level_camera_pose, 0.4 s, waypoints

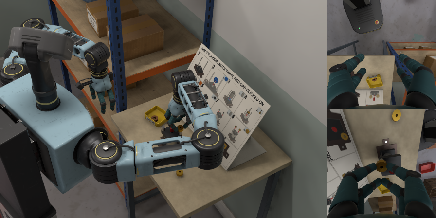R 64 1126 1094, -4 100 8, -93 0 -37, 18, tips 18 -17 130, 19 17 131, -19 6 127, -19 -6 127. L -221 1095 1177, 0 100 0, -49 0 87, 72, tips 19 44 131, 19 -44 131, -19 -44 131, -19 44 131. Base. Camera 1255, 0 69 72, 100 -1 0
R516781523496600508407500463018t500500500i500500500m500500500r500500500 L445774544500600500451500587072t500500500i500500500m500500500r500500500 B500500500

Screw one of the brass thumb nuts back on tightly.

R521781523505600506425500567004t500514494i500476489m500489494r500511494 Lr500501500
